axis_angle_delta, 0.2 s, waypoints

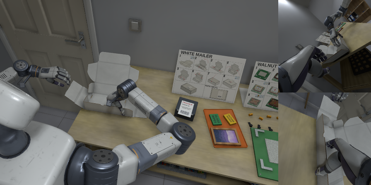R 517 -99 23, -3 -12 -99, 47 88 -12, 96, tips 16 -8 123, 21 106 124, 4 107 125, -12 107 122, -28 104 102. L 561 209 99, 25 -51 -82, -11 83 -55, 30, tips 15 -24 124, 21 -69 125, 4 -69 125, -12 -70 121, -28 -72 109. Base. Camera -140 -375 894, 67 15 -72, 24 -97 2

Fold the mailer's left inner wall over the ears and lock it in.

right position: -0.4 -0.3 -1.6; rotation: -0.69 0.71 0.13 4.4; gripper: 8.4; thumb: -0.2 0.1 -0.1; index: 0.0 0.0 0.0; middle: 0.3 -1.0 0.3; ring: 0.0 0.0 0.0; little: 0.0 0.0 0.0
left position: 0.2 0.0 -0.1; rotation: 0.02 1.00 0.00 0.2; gripper: 3.0; thumb: 0.0 0.0 0.0; index: 0.0 0.0 0.0; middle: 0.0 0.0 0.0; ring: 0.0 0.0 0.0; little: 0.0 0.1 0.0
